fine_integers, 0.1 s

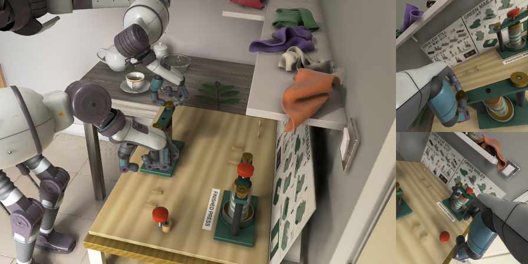R 686 -276 230, 2 1 -100, 93 37 2, 29, tips 24 24 134, 25 92 135, 8 54 93. L 621 105 188, 2 2 -100, -96 -29 -2, 12, tips 25 -35 134, 27 -79 135, 9 -56 87. Base. Camera 935 -907 841, -16 80 -58, 97 24 6
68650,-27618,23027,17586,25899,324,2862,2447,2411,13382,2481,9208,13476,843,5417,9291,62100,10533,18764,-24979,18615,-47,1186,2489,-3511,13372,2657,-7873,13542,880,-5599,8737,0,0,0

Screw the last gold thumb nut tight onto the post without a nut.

68674,-27621,23025,17587,25902,324,2861,2441,2415,13386,2479,9214,13470,845,5419,9304,62097,10490,18704,-24989,18624,-20,0,2089,-4511,12972,2957,-6873,13142,883,-5600,8662,2,3,2
